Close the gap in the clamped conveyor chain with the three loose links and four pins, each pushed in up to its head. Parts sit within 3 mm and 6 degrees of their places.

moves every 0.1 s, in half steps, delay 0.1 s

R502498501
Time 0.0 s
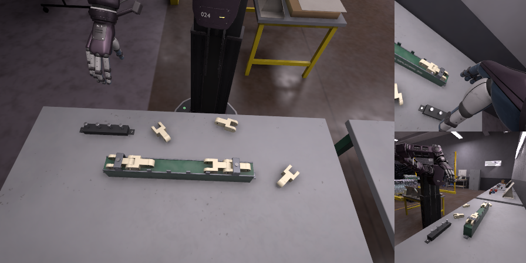C559 R444608367500600500478500402081t513490603i518589604m503590605r489590602l476588586e412567446

hold
Ri501500500r500491501l500498501
Rm501500500r500464495l502480506
Ri502500500m502500500r502446473l505455497
Rr502456456l506448473
Rl503467461
Rl502489470
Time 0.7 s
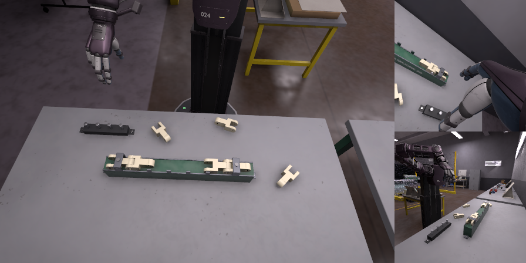C559 R444608367500600500478500402081t513490603i520589604m505590605r491536578l481543583e412567447

Rl500500486
Rr500501496l501500496
Rr500500498 B500500502
Rr500500498l500500499 B501500508
R504500500r500500499 B502499517
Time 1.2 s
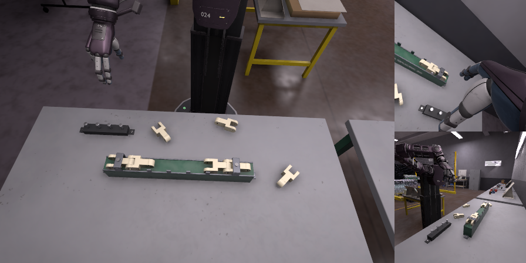C559 R444608367500600500478500402081t513489603i520589604m505590605r491533558l482532552e412567446

B503499525
Rl500501499 B503498533
Rr500501499 B504498541
B505498549
B506498555
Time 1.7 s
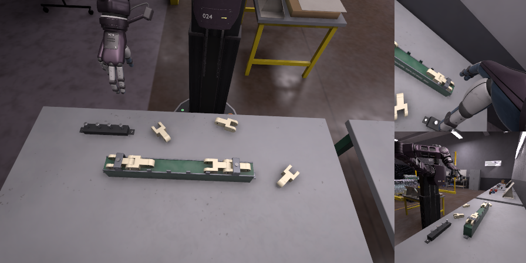C559 R455608357500600500488500401081t513489603i520589604m505590605r491533556l482533550e415567433

B507498562
B508497567
B508497571
B508497575
B508497579
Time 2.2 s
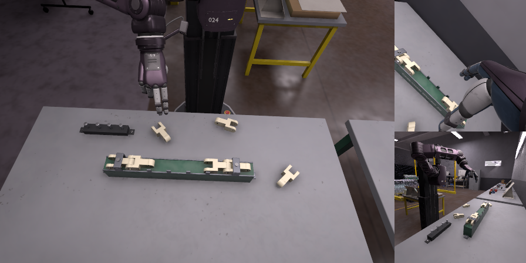C559 R483608340500600500512500401081t513489603i520589604m505590605r491534556l482533550e427567405

B509497580
B509497583
B509497584
B509497585
B509497582
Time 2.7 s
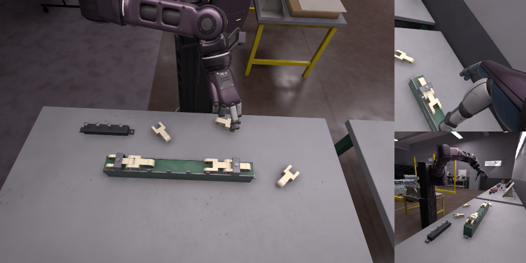C559 R520608330500600500538500408081t513489603i520589604m505590605r491534556l482533550e451567374

B509497580
B509497578
B508497573
B507497570
B507497564
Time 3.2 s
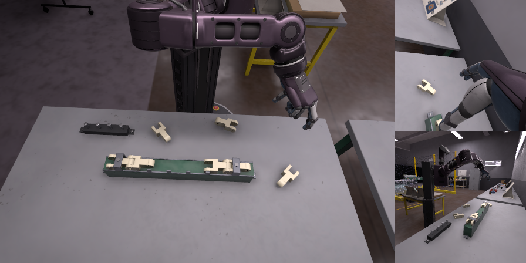C559 R565608331500600500566500425081t513489603i520589604m505590605r491534556l482533550e482567352

R498498504 B507498559
B506498552
B504498544
B503498537
B503499529
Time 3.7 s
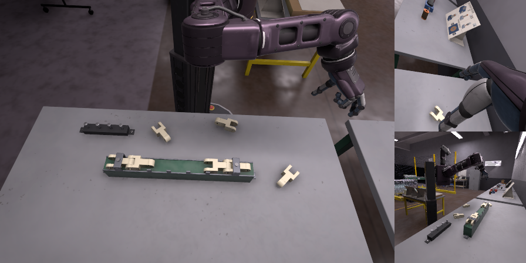C559 R593608340500600500580500441081t513489603i520589604m505590605r491534556l482533550e507567343

B503499522
B502499513
hold
hold
hold
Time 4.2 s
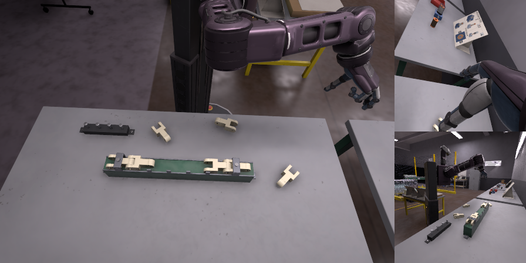C559 R602608344500600500584500447081t513489603i520589604m505590605r491534556l482533550e516567341

hold
hold
R500500500t500501500i500499500m500499500
R494506490500506504500t500512501i500485501m500488500
R485518477498512508500
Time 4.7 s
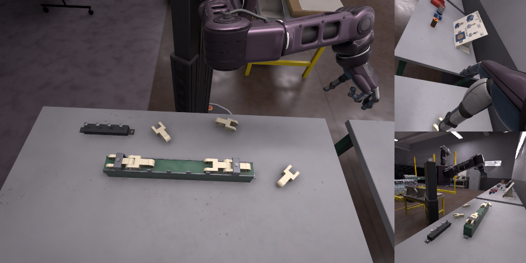C559 R602608344500600500584500446081t513489603i520589604m505590605r491534556l482533550e516567341

R478544460497518514500t500513501i500489500m500488500
R470570447495522520500t500505500m500495500
R470592445492522521500m500499500
R470604447491520522500t500510500i500495500m500496500r500500499l501500499
R472610453490516520500t500501500i500499500m500499500r501500500l501500500e519528494
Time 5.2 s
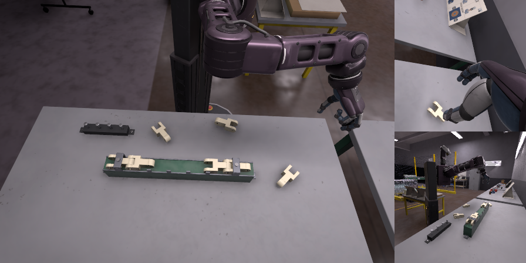C559 R596619334488599499576508435058t513504605i520574605m505576605r491534556l482533550e516571339

R473612455490514520500i500501500m500498500r500499500
R476614459489512517500t500497500r500500501
R479614462489510517500
R482614469491508513500
R486606475492506512500e530556497
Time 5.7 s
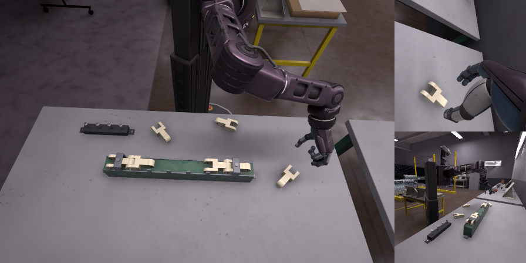C559 R588652320469595493563515424055t513506605i520573605m505574605r492534556l482533550e523580337

R491582487r500500499e519552498
R495554497e507538499
R499524502
R499506502500500500500
hold
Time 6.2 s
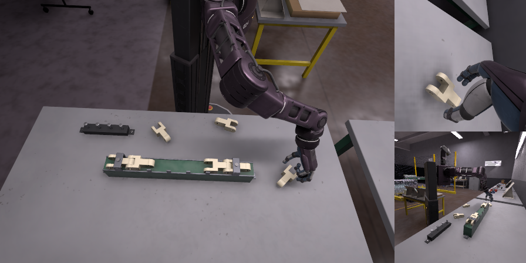C559 R585671316463593491560516422056t513505605i520574605m505574605r492534555l482533550e528591337

hold
hold
hold
R500496504
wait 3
R504508502
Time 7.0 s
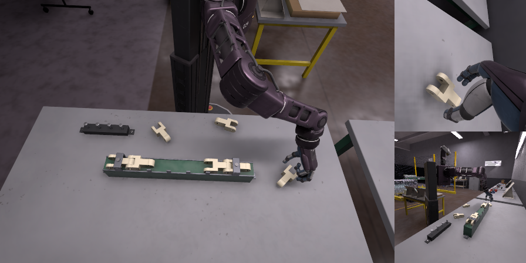C559 R585670316463593492560517422056t513505605i520574605m505574605r492534555l482533550e528591337

R506520501498498499500
R506532501
R504538500t500504500i500495500m500495500
R502532501
R501522503t500504500i500495500m500495500
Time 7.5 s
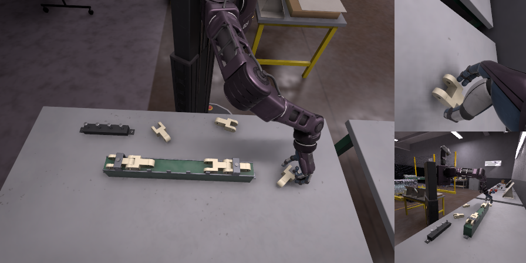C559 R586677316464593491561516422054t513506605i520573605m505573605r492534555l482533550e531594338

Rt500504500i500495500m500495500
R499502502t500504500i500495500m500495500
Rt500504500i500495500m500495500
Rt500504500i500495500m500495500
Rt500503500i500499500m500498500
Rt501513498i500495499m500495498r500500498l500500499
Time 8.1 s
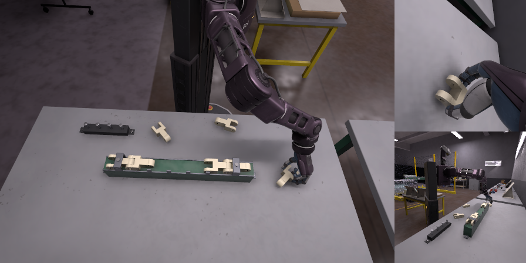C559 R587680316464593491561516422040t513511605i520564605m505564606r492534555l482533550e532596338

Rt501522495i499491498m500491496l500500498
Rt502525494i499489498m500489496r500500497
Rt501525494i499487498m500487497l500500498
Rr500500498l501500498
R501496503r500500498
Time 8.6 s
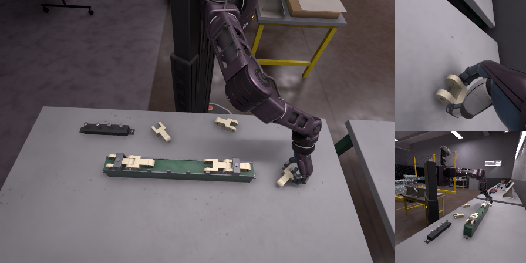C559 R587680316464593491561516422037t513514604i520564605m506564605r492534552l482533547e532596338

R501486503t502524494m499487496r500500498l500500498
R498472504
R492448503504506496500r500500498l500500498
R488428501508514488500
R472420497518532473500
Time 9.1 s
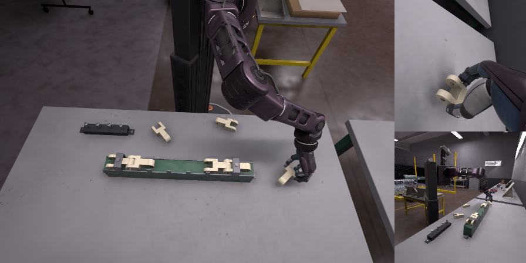C559 R586672316466594493559516421037t513514604i520563605m505564605r492533550l482533545e530593337

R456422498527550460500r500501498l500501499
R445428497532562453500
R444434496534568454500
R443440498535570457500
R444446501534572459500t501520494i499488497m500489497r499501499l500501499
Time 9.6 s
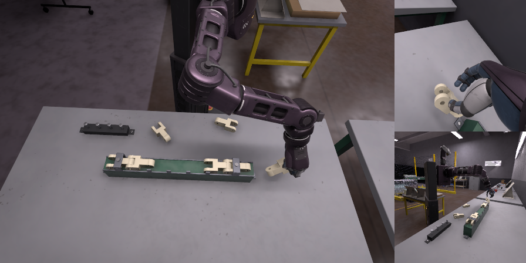C559 R575654316507597525521523405013t514529602i519555604m505554603r492534548l482534543e504589338

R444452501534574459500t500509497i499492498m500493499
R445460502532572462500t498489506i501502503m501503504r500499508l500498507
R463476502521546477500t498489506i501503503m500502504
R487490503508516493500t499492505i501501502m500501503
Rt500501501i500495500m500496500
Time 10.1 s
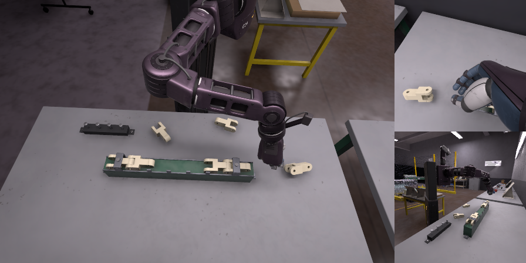C559 R564643316550581530481545413009t513530604i520551605m505551605r492533554l482532549e482592345

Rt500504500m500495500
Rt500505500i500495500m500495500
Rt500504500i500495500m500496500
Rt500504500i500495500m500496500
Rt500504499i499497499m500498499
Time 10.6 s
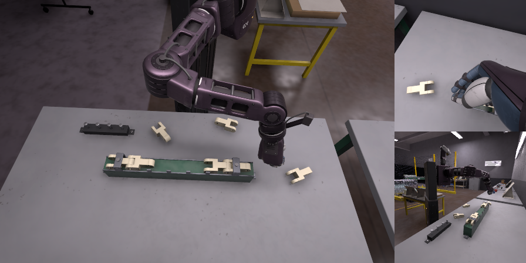C559 R564643316550581531481545413000t513534604i520544606m505544605r492534555l482532550e482592345

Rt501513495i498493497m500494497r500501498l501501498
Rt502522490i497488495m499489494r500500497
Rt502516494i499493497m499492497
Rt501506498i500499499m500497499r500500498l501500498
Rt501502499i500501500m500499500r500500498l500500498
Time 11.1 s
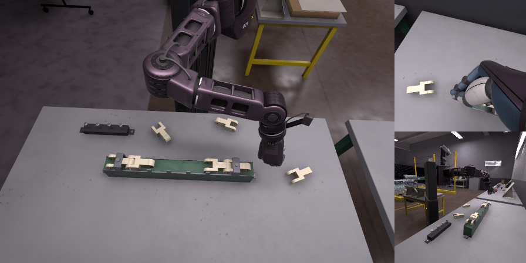C559 R564643316550581531481545413000t512538604i520540605m505541605r492534553l483533548e482592345

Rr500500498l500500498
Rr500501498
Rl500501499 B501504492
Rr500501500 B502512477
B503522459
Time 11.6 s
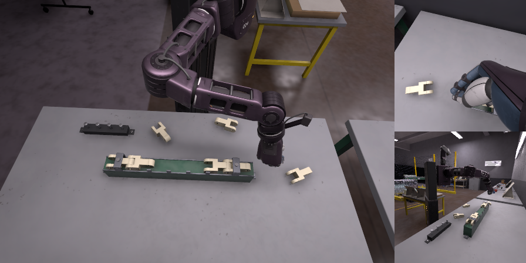C559 R563644316550581530480545413000t513536604i521542605m505542605r492535550l482534546e482592346

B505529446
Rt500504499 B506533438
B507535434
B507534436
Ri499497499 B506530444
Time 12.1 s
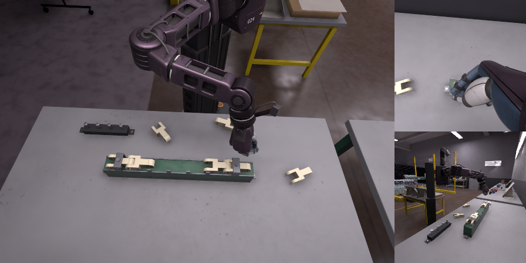C559 R544643324556581518461545419000t513536604i521542605m505542605r492535550l482534546e472592368

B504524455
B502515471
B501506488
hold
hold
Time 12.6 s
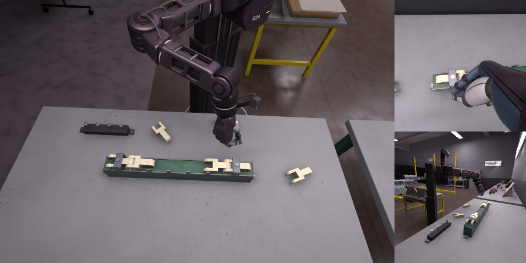C559 R534643329557581512452545424000t513536604i521542605m505542605r492535550l482534546e467592384

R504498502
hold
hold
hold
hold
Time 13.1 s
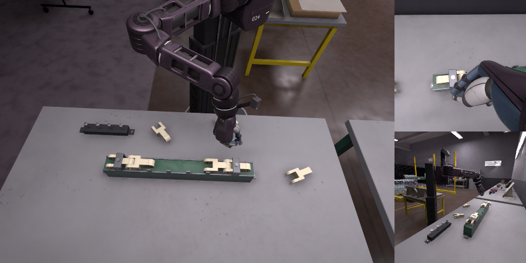C559 R534643329557581512452545424000t513536604i521542605m505542605r492535550l482534546e467592384

R516504499496494503500t500503499i499498500m500499500l500500501
R536510496494484508500t500494500i501507501m500508501r500500502
R566520488488470514500t500478502i501520502m500519502r500499504l500500501
R592530481481460520500t500470500i500528500m500529500l500500501
R610536477477450524500i500526499m500521499l500500501
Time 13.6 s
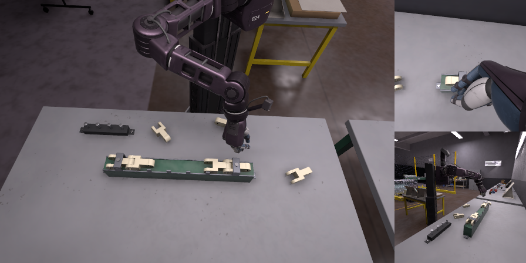C559 R543647327549586515462537415016t513525605i521551608m505554607r492534553l482534547e472591379

R616538478476448526500t500486499i499516498m500514498r500500502l500500501
R620538479476446526500i499508498l500499503
R617538480476446526500e617500453
R620538479473446527500e623500463
R617538480474446525500
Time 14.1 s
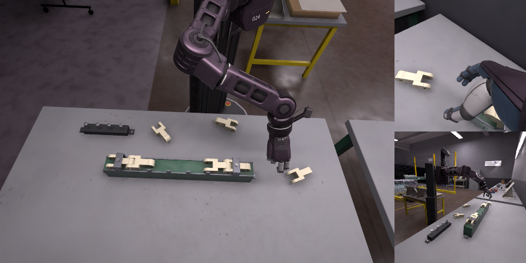C559 R573657320520597513501513401056t513505605i520573605m505573605r492534556l482533550e500590363

R609540483477450524500
R595542485479456521500
R558540491486474511500
R523534498494490504500
R502520501497498501500
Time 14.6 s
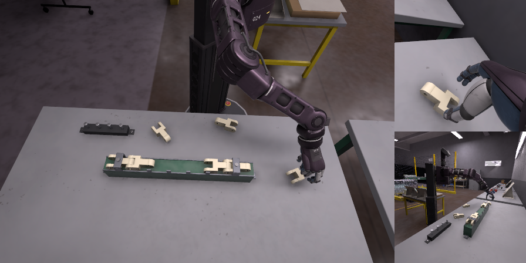C559 R594667315500600501534501406056t513505605i520573605m505573605r492534556l482533550e528595359

hold
hold
hold
R499504502
R498508504
R498518504
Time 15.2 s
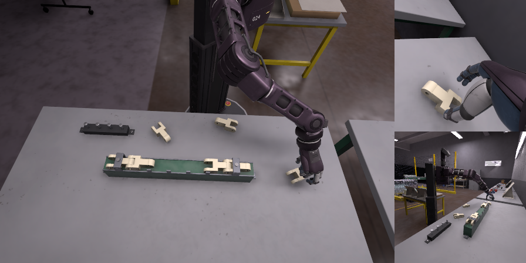C559 R594670315500600500535500406056t513505605i520573605m505573605r492534556l482533550e529596359

R498526504
R497530501
R496530503t500504500i500495500m500495500
R498522504498500499500
R498512504t500504500i500495500m500495500
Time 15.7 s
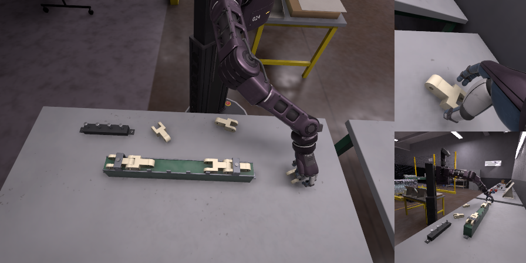C559 R594677315500600500535500406054t513506605i520572605m505573605r492534556l482533550e530600359

R499504502t500504500i500495500m500495500
Rt500504500i500495500m500495500
Rt500504500i500495500m500495500
Rt500504500i500495500m500495500
Rt500499500i500499500m500495500
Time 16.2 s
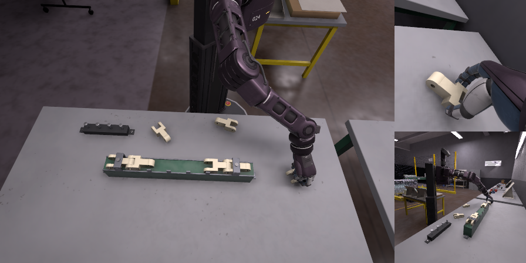C559 R593679315500600500535500406041t513511605i520565605m505565605r492534556l482533550e530602360

Rt500508499i500497499m500497499r500500499
Rt501518497i499493499m500494498r500500497l500500498
Rt502527494i499489498m500491497l501500498
Rt502524495m500490497
Rt502525494i499486497m500487496r499500498l501500498
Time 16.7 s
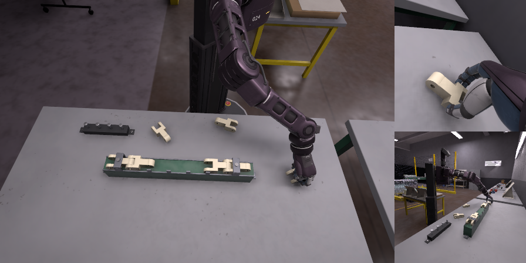C559 R593679315500600500535500406037t513514604i520563605m505563605r492534553l482533548e530602360

R501496503r499500498
R501486503m499487496r500500498l500500498
R498472504r500500498l500500498
R490450502500502500500
R479434503502504501500r500500498l500500498
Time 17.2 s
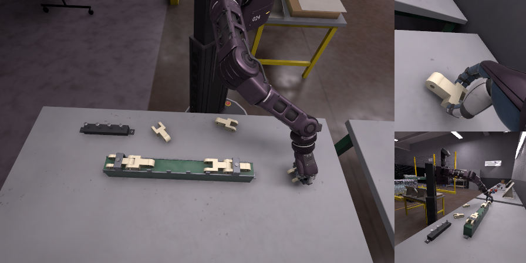C559 R593676315500600500535500406036t513513605i520562605m505562605r492534551l482533546e529600359

R450424502504508500500
R420428503504512500500
R401434502505514498500r500501499l500501499
R392442502507514499500e400468517
R386448504506516501500e397472527
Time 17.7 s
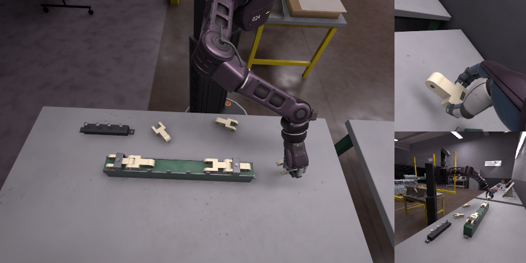C559 R575658315502600503526502403036t513513605i520562605m505562605r492534548l482534544e512590360

R382456504504516500500e395482535
R382464504503514499500r500501499l500501499
R378466502503516499500
R377472504500516500500
R377476504499514502500
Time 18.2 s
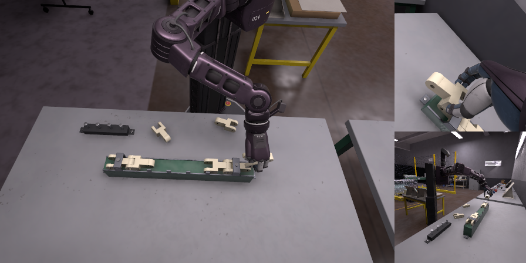C559 R547648316503600505514505401036t513513605i520562605m505562605r492535547l482535543e485587370

R376482503496514503500
R377492504496514503500
R379504504496512504500
R388516504496512504500
R416532503496510504500
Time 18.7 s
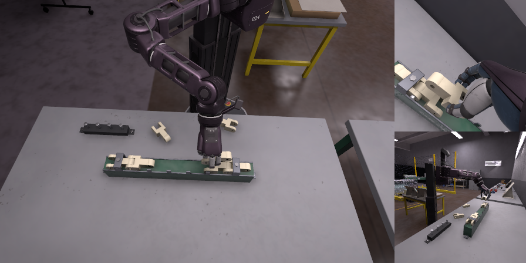C559 R512646317502600502501502400036t513513605i520562605m505562605r492535547l481535543e465594387

R448542501496506503500
R479540501
R495530502
R502514501
hold
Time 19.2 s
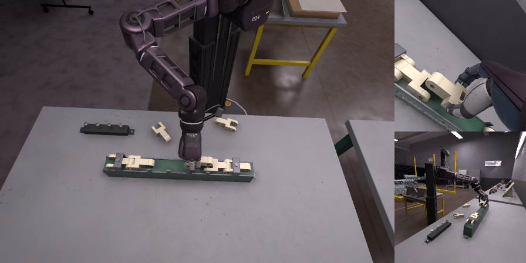C559 R502655317500600500497500400036t513513605i520562605m505562605r492535547l481535543e460596393

hold
hold
hold
R504500502
R504500500
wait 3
R501502503
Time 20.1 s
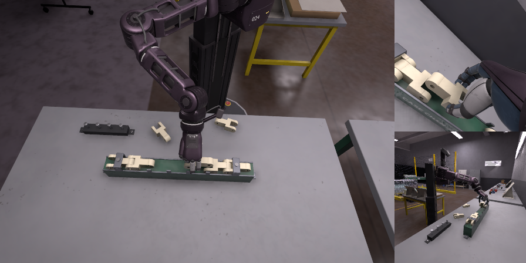C559 R502655317500600500497500400036t513513605i520562605m505562605r492535547l481535543e461596392

R501506503499500497500
R501510503
R498512504501502498500
R501512503
R502508501
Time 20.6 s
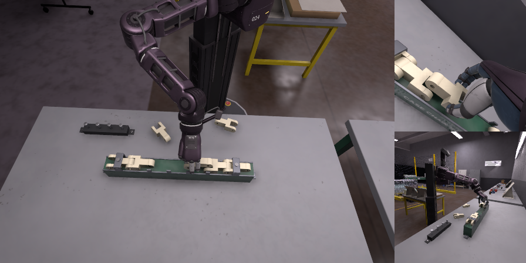C559 R502657318502600500496500400036t513513605i520562605m505562605r492535547l481535543e461596393

hold
R502500501
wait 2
R501502503
R501508503
R502514501
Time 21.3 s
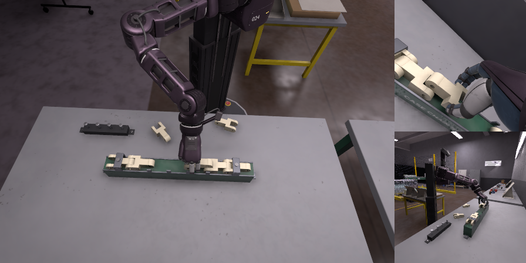C559 R502659317502600500496500400036t513513605i520562605m505562605r492535547l482535543e461596392

R503516499500498500500
R502516501
R502514501
R502512501
R502508501
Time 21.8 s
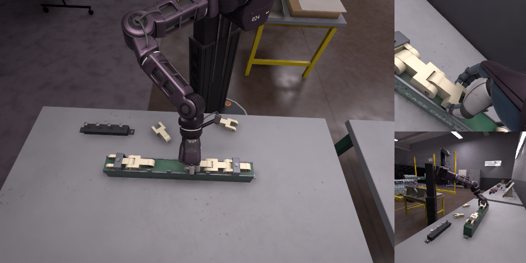C559 R502663317502600500497500400036t513513605i520562605m505562605r492535547l481535543e462596391

R501504503
Rt502520496i499490498m500491497
R502500505t501507499i500497499m500497499
Rt500499500i500501500m500501500
Rt500497500i500503500m500503500
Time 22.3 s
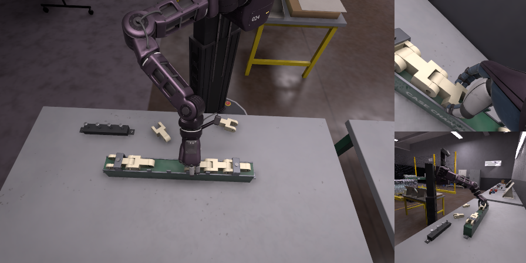C559 R502664317502600500497500400037t513513605i520562605m505562605r492535547l481535543e462596391

Rt500495500i500505500m500505500
Rt500493500i500508500m500508500r500500503l500499503
Rt500496500i500506500m500506500r500499503
Rt500499500r500499506l501498505
R502498501l500500503
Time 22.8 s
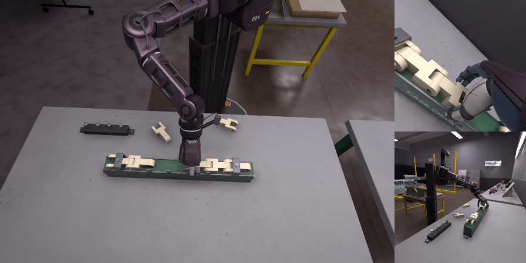C559 R502664318502600500497500400052t513506605i520571605m505571605r492535549l481534545e462596391

Rt500501500r500499504l500500501
Rr500500502l500500501
Rr500500502l501499502
hold
Rl500500501
Rl500500501
R502496501
R502484501
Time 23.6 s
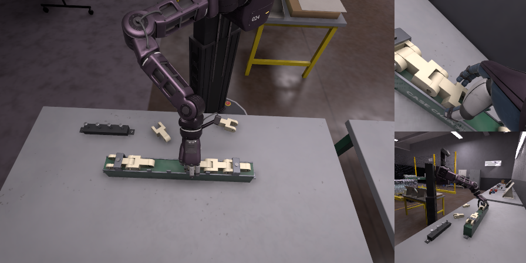C559 R502664318502600500497500400052t513507605i520571605m505571605r492534556l482533549e462596391

R504470502501502498500
R509454504503510490500
R518448509507522481500t500498500i500502500m500502500
R531458518516544468500
R542474523525560459500
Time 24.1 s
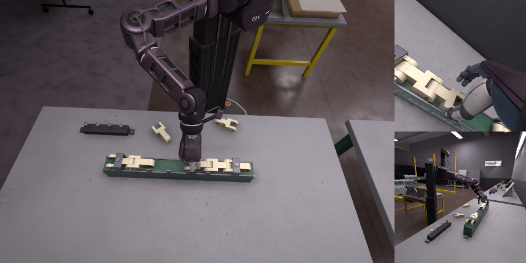C559 R504656318509600502489503401052t513507605i520572605m505572605r492534556l482533550e460596393

R547482523528570453500
R546486525530574454500
R545492527532576458500
R542496528534576463500
R538500528534578468500
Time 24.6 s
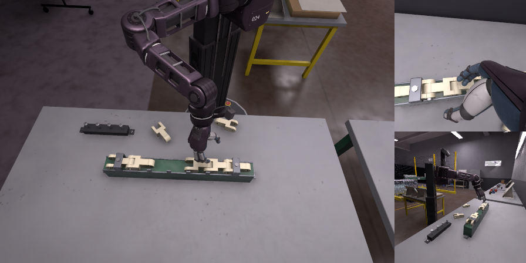C559 R516651325550586506442539429055t513505605i520573605m505573605r492534556l482533550e463595390

R535502529535580470500
R533508532537580476500
R531510536538580481500
R530512539541580485500
R526512542541582489500
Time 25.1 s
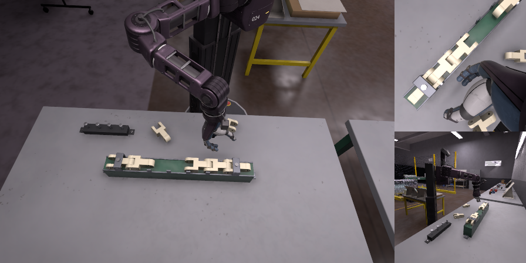C559 R526652332568572486427568497055t513505605i520573605m505573605r492534556l482533550e466593386

R524514546543580495500
R523516547543580499500
R521518551545580504500
R520518555547578510500e518494482
R519520561548578515500
